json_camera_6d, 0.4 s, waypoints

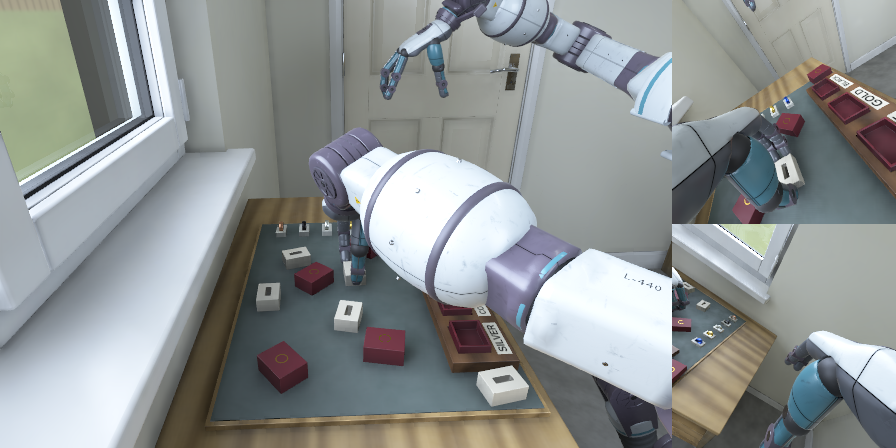R 203 -336 1107, 1 90 44, -100 3 -4, 119, tips 21 -14 152, 30 130 154, 6 130 155. L 33 71 785, 2 90 44, 9 44 -90, 45, tips 22 -24 153, 34 -89 155, 9 -89 154. Base. Camera 452, -1 -90 -44
{"right": {"position": [0.203, -0.336, 1.107], "rotation": [0.048, 0.438, -0.897, -0.999, 0.034, -0.037], "gripper": 0.119, "thumb": [0.021, -0.014, 0.152], "index": [0.030, 0.130, 0.154], "middle": [0.006, 0.130, 0.155]}, "left": {"position": [0.033, 0.071, 0.785], "rotation": [0.996, -0.054, 0.070, 0.086, 0.436, -0.896], "gripper": 0.045, "thumb": [0.022, -0.024, 0.153], "index": [0.034, -0.089, 0.155], "middle": [0.009, -0.089, 0.154]}, "base": [0.000, 0.000, 0.000]}

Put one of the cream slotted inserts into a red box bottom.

{"right": {"position": [0.203, -0.336, 1.107], "rotation": [0.048, 0.439, -0.897, -0.999, 0.034, -0.037], "gripper": 0.119, "thumb": [0.021, -0.014, 0.152], "index": [0.030, 0.130, 0.154], "middle": [0.006, 0.130, 0.155]}, "left": {"position": [0.051, 0.042, 0.780], "rotation": [0.997, -0.048, 0.062, 0.076, 0.428, -0.901], "gripper": 0.030, "thumb": [0.023, -0.043, 0.150], "index": [0.033, -0.079, 0.153], "middle": [0.009, -0.081, 0.152]}, "base": [0.000, 0.000, 0.000]}
